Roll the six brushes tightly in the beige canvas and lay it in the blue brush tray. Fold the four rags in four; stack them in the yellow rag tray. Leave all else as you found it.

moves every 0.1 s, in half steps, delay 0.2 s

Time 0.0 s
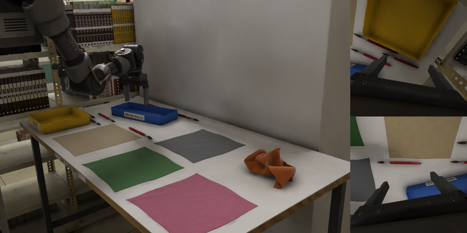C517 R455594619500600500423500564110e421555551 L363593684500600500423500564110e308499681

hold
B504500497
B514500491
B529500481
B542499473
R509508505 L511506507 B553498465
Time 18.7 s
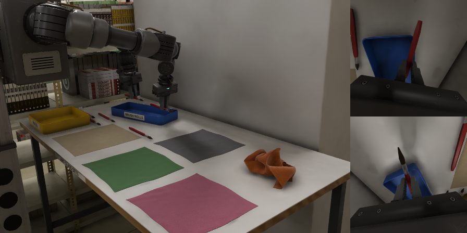C517 R485609640489597523419505442013e486529564 L443609701507600505580492559013e382511697

hold
hold
hold
hold
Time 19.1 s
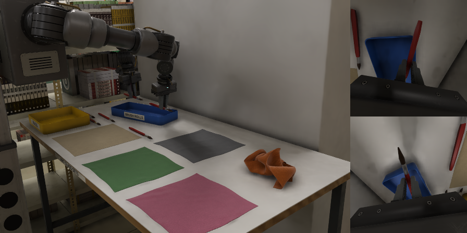C517 R483607639490596524419506442013e486529564 L441607699508600505580491559013e382511697

hold
R476496486 L485496487
R455498474 L476500478
R433502463 L465502469
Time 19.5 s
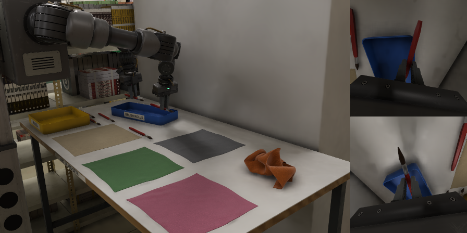C517 R484608639489597524419505442013e486529564 L442608700507600505580491559013e382511697

R418502457e517508467 L458502462498500501500
R409502451e515502473 L451502457
R407502448e512492483 L450502458
R410506449e506502488 L451502457498500501500
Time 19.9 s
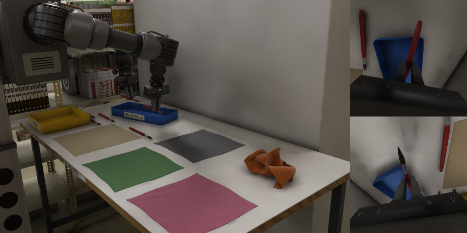C517 R472608633490596524419506442013e489532558 L436608695507600505580491559013e377511700

R411510447e499512493 L453502456
R411516447e493522498 L453504456
R411516447e494510505 L453502456500500503500
R411518447e490508513 L451502457
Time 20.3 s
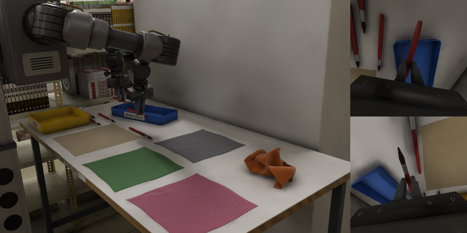C517 R454609623490597524419506442013e491532555 L426609686507600504580492559013e372512703

R411518447e485516517 L451502457
R412520449e480514526 L453504458498500501500
R415522449e476508534 L454502457
R424534455e472522529 L453502458497500502500
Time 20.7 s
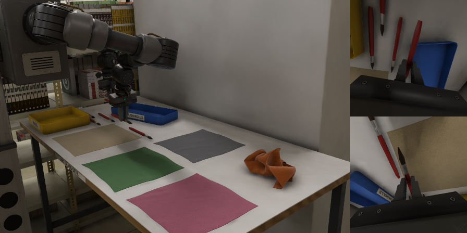C517 R437613613490596524419506442013e489535556 L417609678506600505580493559013e368512704

R437548461 L454502460
R460554478 L463502465
R485546491500500500510 L475500474
R500530497500500500507 L487500487
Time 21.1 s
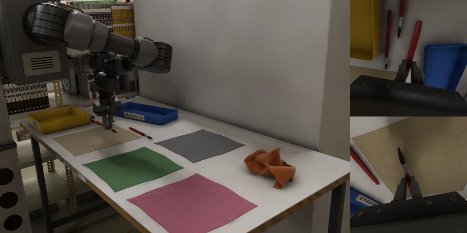C517 R422619604489597524419505442013e483540562 L407610670505600503580494559013e365514705

hold
L500500500
hold
hold
